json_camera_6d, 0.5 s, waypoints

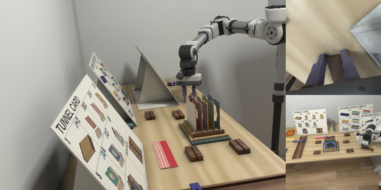R 221 20 1310, 10 95 28, -93 -2 38, 29. Base. Camera 1235, -9 -95 -29
{"arm": {"position": [0.221, 0.020, 1.310], "rotation": [-0.368, 0.298, -0.881, -0.925, -0.019, 0.379], "gripper": 0.029}, "base": [0.000, 0.000, 0.000]}

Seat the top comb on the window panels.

{"arm": {"position": [0.220, 0.008, 1.307], "rotation": [-0.376, 0.297, -0.878, -0.922, -0.021, 0.387], "gripper": 0.000}, "base": [0.000, 0.000, 0.000]}
